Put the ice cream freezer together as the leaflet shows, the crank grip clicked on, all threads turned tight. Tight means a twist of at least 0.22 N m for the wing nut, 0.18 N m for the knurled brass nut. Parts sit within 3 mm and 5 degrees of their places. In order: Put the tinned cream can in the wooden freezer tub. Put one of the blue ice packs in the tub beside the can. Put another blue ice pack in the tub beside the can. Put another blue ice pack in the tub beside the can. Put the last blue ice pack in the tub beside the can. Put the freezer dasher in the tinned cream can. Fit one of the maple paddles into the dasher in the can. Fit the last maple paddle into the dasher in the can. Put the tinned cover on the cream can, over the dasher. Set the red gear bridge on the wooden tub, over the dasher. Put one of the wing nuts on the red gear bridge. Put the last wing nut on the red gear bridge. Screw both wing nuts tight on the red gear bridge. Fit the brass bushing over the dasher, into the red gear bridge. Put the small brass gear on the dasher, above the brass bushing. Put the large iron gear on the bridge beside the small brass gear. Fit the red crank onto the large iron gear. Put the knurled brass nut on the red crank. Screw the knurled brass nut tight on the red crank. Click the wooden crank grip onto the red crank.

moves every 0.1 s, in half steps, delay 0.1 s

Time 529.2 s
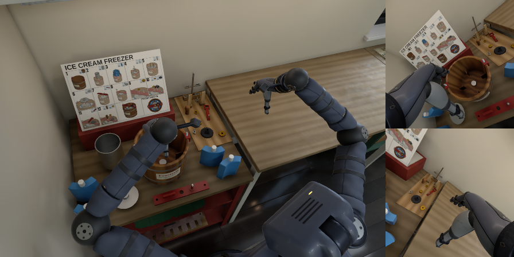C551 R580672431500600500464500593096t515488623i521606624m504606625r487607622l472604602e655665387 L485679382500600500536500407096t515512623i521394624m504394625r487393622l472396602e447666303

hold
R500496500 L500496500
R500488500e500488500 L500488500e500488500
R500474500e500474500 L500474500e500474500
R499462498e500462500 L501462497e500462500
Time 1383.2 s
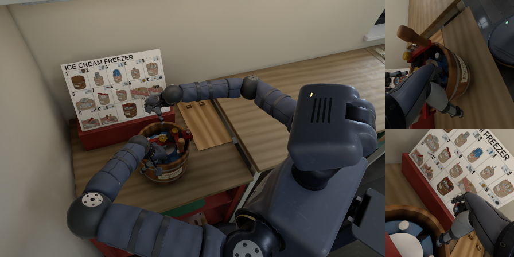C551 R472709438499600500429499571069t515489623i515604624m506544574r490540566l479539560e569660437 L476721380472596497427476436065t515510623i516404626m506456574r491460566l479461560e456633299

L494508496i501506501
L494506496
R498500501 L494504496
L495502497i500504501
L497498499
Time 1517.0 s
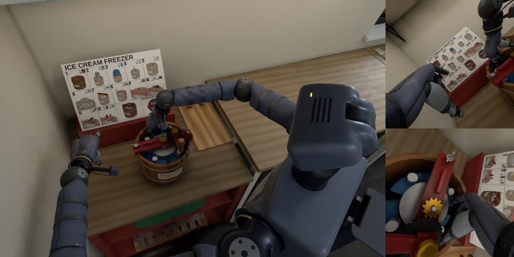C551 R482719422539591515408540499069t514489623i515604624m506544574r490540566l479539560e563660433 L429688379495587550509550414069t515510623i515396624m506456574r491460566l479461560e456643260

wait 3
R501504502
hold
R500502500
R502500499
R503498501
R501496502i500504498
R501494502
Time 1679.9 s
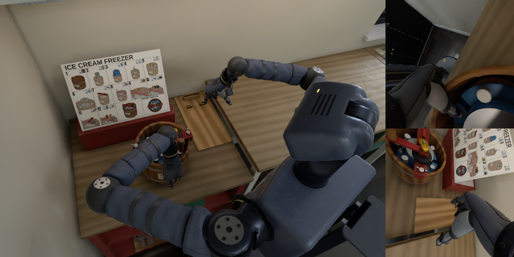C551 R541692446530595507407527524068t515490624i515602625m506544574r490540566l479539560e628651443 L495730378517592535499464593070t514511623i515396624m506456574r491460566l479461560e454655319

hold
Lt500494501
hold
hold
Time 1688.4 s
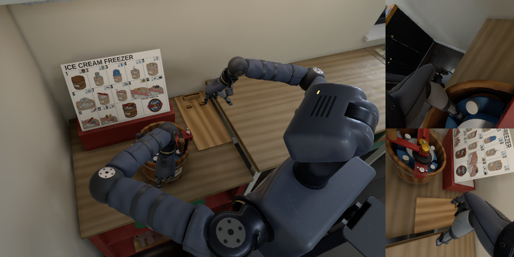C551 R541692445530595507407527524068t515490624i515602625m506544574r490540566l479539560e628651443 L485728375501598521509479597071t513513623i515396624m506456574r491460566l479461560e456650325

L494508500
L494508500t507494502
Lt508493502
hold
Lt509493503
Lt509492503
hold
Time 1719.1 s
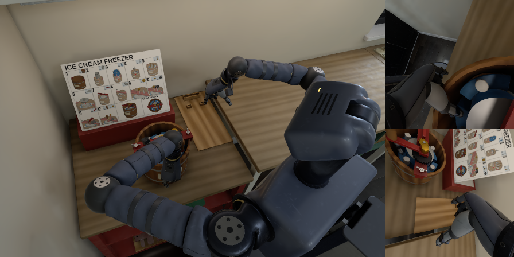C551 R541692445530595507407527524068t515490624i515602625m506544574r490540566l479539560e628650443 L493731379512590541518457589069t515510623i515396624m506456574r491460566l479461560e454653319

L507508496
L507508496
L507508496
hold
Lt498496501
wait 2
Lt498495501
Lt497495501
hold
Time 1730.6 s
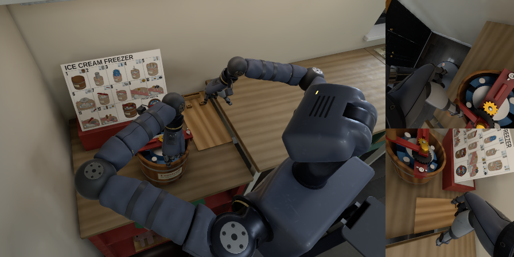C551 R541692446530595507407527524068t515490624i515602625m506544574r490540566l479539560e628651443 L495689381504593537499463593069t515510624i515396624m506456574r491460566l479461560e455632322

L533500523492464501500
L534500525491464499500
L534500525491464499500e522494539
L534500525492464501500
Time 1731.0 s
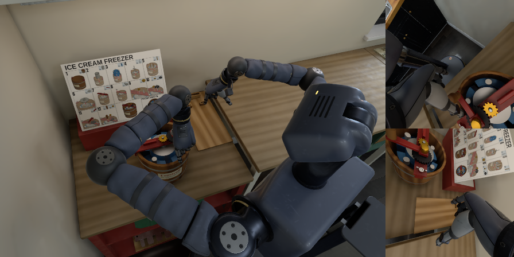C551 R541692446530595507407527524068t515490624i515602625m506544574r490540566l479539560e628651443 L502690386495595530474470592069t515510624i515396624m506456574r491460566l479461560e460632331

L534498525492466501500
L534500525493466498500
L532500525493464498500
L531500523492464501500
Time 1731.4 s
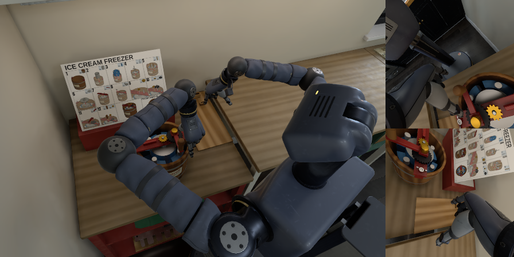C551 R541692446530595507407527524068t515490624i515602625m506544574r490540566l479539560e628651443 L508690390489597523453475585069t515510624i515396624m506456574r491460566l479461560e463632336

L531500523492464501500e522494528
L529504522492466501500
L525506519494466500500
L522516516494472500500
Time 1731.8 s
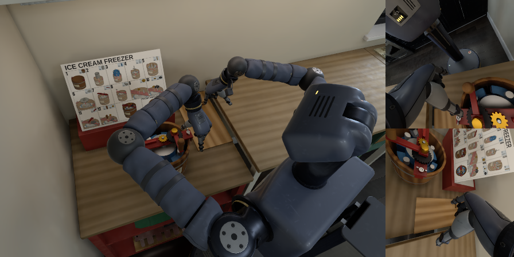C551 R541692446530595507407527524068t515490624i515602625m506544574r490540566l479539560e628651443 L514690395483598512432479571069t515510624i515396624m506456574r491460566l479461560e468631342

L516526511496480499500
L510538505497490499500
L504546499
L499550496e498520501
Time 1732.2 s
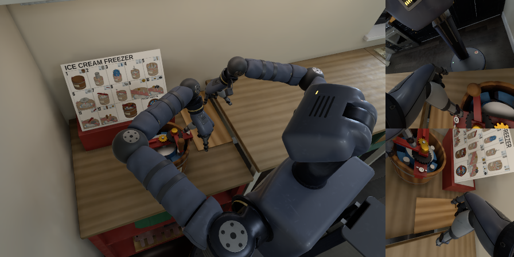C551 R541692446530595507407527524068t515490624i515602625m506544574r490540566l479539560e628651443 L518698397482598507424482562069t515510624i515396624m506456574r491460566l479461560e470637346

L496552495
L496548495
L498542494
L497524497
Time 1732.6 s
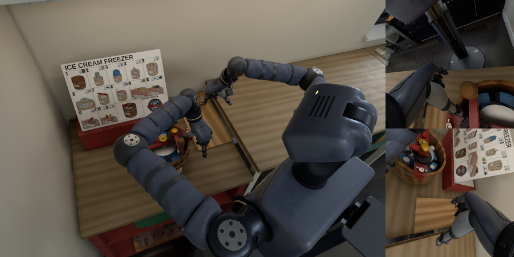C551 R541692446530595507407527524068t515490624i515602625m506544574r490540566l479539560e628651443 L517708396482598507424482562069t515510624i515396624m506456574r491460566l479461560e469642345

L499508498
hold
hold
hold
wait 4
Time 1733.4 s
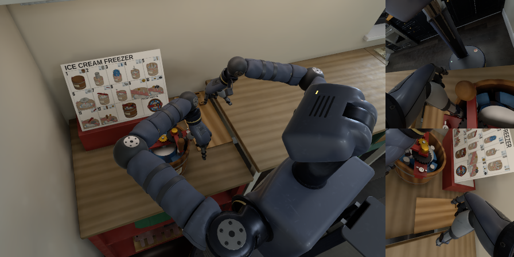C551 R541692446530595507407527524068t515490624i515602625m506544574r490540566l479539560e628651443 L517709395482598507424482562069t515510624i515396624m506456574r491460566l479461560e469642345

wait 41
L502514499
L503530501503500501500
L501538504
L501536504500500500500
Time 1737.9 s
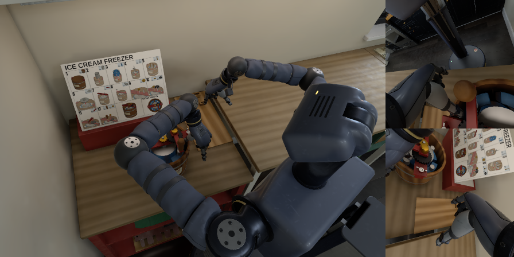C551 R541692446530595507407527524068t515490624i515602625m506544574r490540566l479539560e628651443 L517712396482598508424481562069t515510624i515396624m506456574r491460566l479461560e469644345

L499536504e506514506
L499536504
L500534506
L498530507
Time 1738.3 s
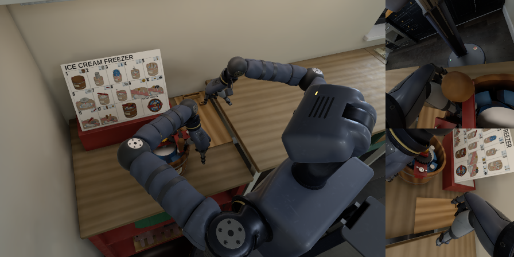C551 R541692446530595507407527524068t515490624i515602625m506544574r490540566l479539560e628652443 L517721397482598508424481562069t515510624i515396624m506456574r491460566l479461560e471649347

L495524504
L496518501
L498514501
L498512501t499499500
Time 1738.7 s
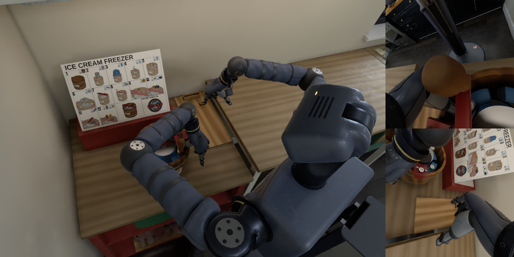C551 R541692446530595507407527524068t515490624i515602625m506544574r490540566l479539560e628652443 L516726398482598508424481562070t516511623i515396624m506456574r491460566l479461560e472651347

hold
Lt499498501
Lt499498501
Lt498497501
hold
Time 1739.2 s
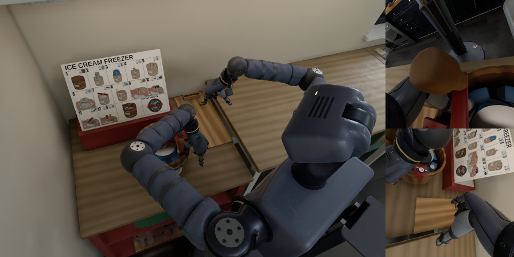C551 R541692446530595507407527524068t515490624i515602625m506544574r490540566l479539560e628652443 L516727398482598508424481562071t516513623i515396624m506456574r491460566l479461560e472652347

L504504499
L504506499t499496501
L504508499t499495501
L504508499
L504508499
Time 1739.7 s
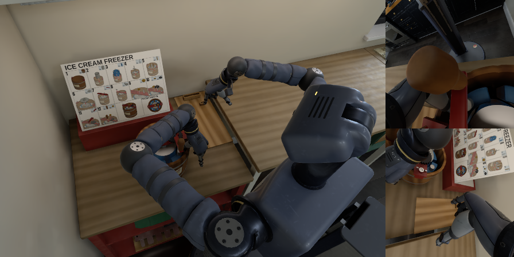C551 R541692446530595507407527524068t515490624i515602625m506544574r490540566l479539560e628652443 L516728398482598508424481562071t515512623i515396624m506456574r491460566l479461560e472653347

L502508499t498494502
hold
Lt498492502
hold
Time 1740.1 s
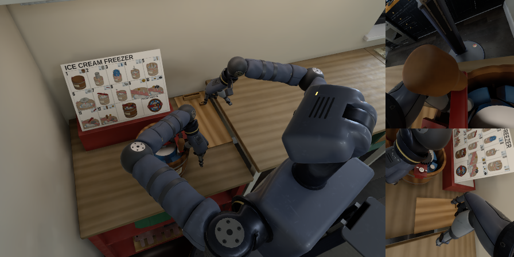C551 R541692445530595507407527524068t515490624i515602625m506544574r490540566l479539560e628652443 L515728398482598509424480562071t515513623i515396624m506456574r491460566l479461560e472653347

L504508494t498492502
hold
L501506496t499490502
L502506493t499490502
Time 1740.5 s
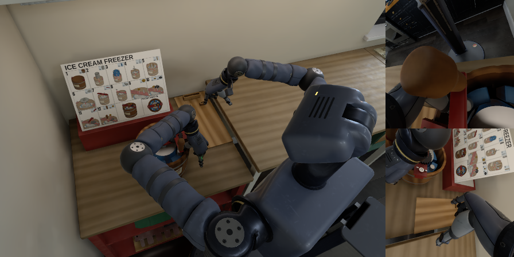C551 R541692446530595507407527524068t515490624i515602625m506544574r490540566l479539560e628652443 L515728398481598509424480562072t515513622i515396624m506456574r491460566l479461560e471653347

L502506493t499491502
L500506494t500492501
L500506494t501493501
Lt502494501
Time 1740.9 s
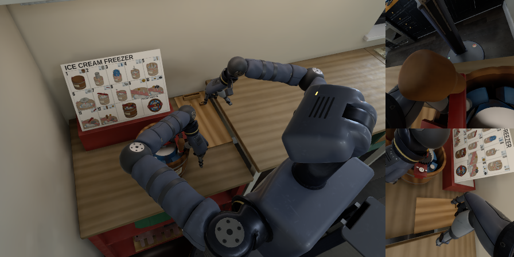C551 R541692446530595507407527524068t515490624i515602625m506544574r490540566l479539560e628652443 L515728397481598509424480562070t512511622i515396624m506456574r491460566l479461560e471653347

hold
Lt504496501
hold
hold
